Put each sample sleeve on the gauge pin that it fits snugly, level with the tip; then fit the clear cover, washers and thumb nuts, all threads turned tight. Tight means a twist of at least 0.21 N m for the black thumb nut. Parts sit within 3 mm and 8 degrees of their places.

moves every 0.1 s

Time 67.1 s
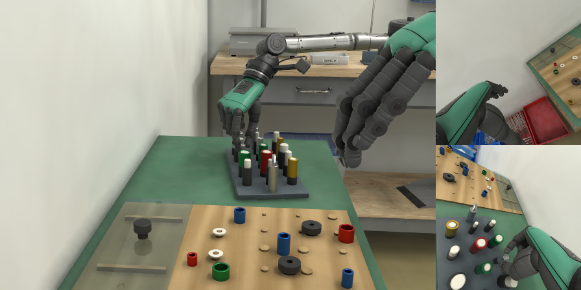C518 R511582507500600501431501428007t516531624i517561626m506545563r490543555l478542551e608533544 L540533347500600500600500499096t515512623i521394624m504394625r487393622l472396602e611533295

R501479492t500491500i499511500m500499506r500499502
R503478477t499492500i498509500m500498507r500498506l501498505
R505482462m500499507r500499504l501499504
R506487452500501500500i499502500m500500506r500498507l501498504
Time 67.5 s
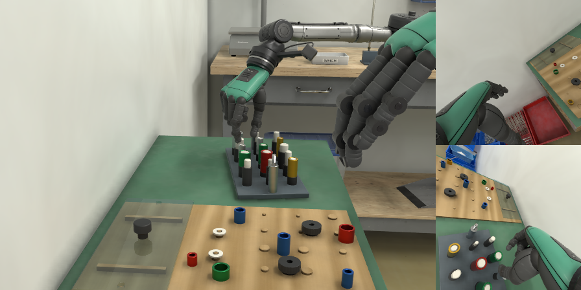C518 R513574495500600502431501428020t515522624i515571626m506543571r490541561l478540555e607530544 L540533347500600500600500499096t515512623i521394624m504394625r487393622l472396602e611533295

R506492447m500500502r500499505l500499504e488490493
R507495444m500500502l500500504e486488492
R508496444500501500500r500500502e483487490
R508498444m500500502e481486488
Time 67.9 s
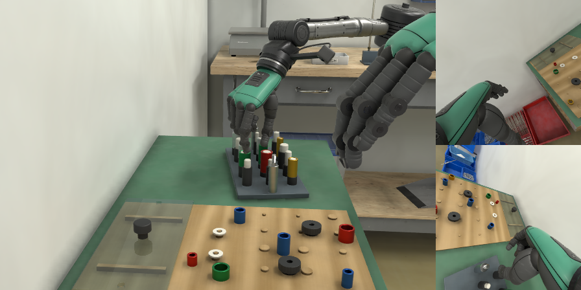C518 R516572472500600502429502429021t515522624i515572626m506543573r490540566l478539559e600525540 L540533347500600500600500499096t515512623i521394624m504394625r487393622l472396602e611533295

R507498444499501500500e479484485
R507500445499501500500
R507503445499501500500
R507506445499501500500
